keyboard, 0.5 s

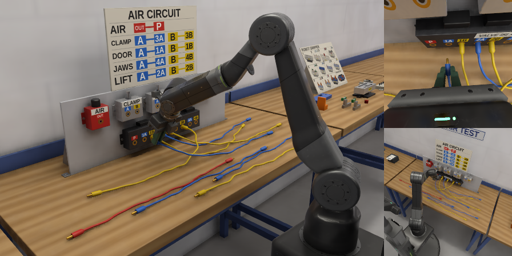R -132 475 1200, -37 87 33, 67 0 74, 12. Base. Camera 555, 0 34 94, 100 1 0

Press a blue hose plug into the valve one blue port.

> a18 f9 w21 e2 x12
